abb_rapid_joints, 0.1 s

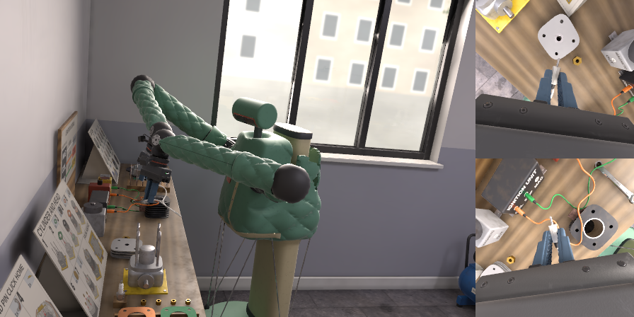R joints 126 19 -105 119 -74 88 -39, 584 50 184, 22 -25 -94, -75 -67 0, 11. L joints 127 63 -110 127 -83 90 -95, 623 312 185, 22 10 -97, 41 -91 0, 12. Torso joints 513. Camera 1011 1782 715, -43 -88 -23, -90 41 12
T_ROB_R: MoveAbsJ [125.6,19.2,-104.9,118.5,-73.6,88.2,-39.1], vmax, fine, tool0;
T_ROB_R: g_MoveTo 11.3;
T_ROB_L: MoveAbsJ [126.6,63.0,-109.5,126.9,-83.4,90.4,-94.6], vmax, fine, tool0;
T_ROB_L: g_MoveTo 11.5;
Set_torso [513.0];

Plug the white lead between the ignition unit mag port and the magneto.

T_ROB_R: MoveAbsJ [123.5,22.0,-106.1,119.8,-78.6,86.3,-47.0], vmax, fine, tool0;
T_ROB_R: g_MoveTo 0.0;
T_ROB_L: MoveAbsJ [124.0,58.7,-109.9,126.3,-84.5,85.6,-98.7], vmax, fine, tool0;
T_ROB_L: g_MoveTo 0.0;
